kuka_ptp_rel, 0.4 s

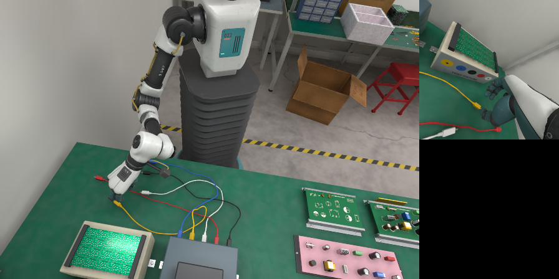R joints 1 29 107 -11 -92 51, 388 -472 123, -14 -17 -98, 60 -80 5, 28, tips 15 26 124, 24 69 125, 6 68 125, -10 40 66, -22 39 59. Torso joints 373. Base. Camera 776 -338 870, -57 24 -78, 29 95 8

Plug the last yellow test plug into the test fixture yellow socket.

PTP_REL {A1 0.06, A2 -0.08, A3 -0.04, A4 -0.08, A5 -0.01, A6 -0.06}
SET_base({forward -13.5, left -30.1, turn_left 0.05})
